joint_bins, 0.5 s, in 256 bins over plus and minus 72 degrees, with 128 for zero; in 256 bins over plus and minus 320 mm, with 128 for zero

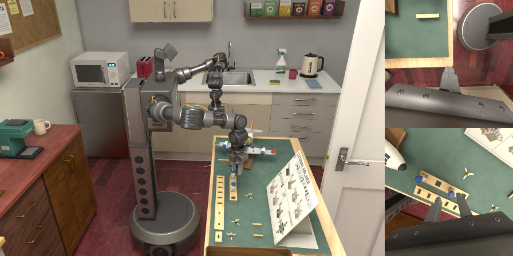R joints 119 55 -131 96 -71 15 -91, 504 -470 145, 1 3 -100, 62 -78 -1, 36. L joints 109 16 -110 128 -68 6 93, 397 121 135, 0 0 -100, -96 29 0, 0. Torso joints 747. Base. Camera 379 -1784 1080, -7 88 -46, 100 7 -2

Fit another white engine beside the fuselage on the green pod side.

123 131 127 129 131 123 128 82 128 128 128 128 128 128 129 0 128 128 128 128
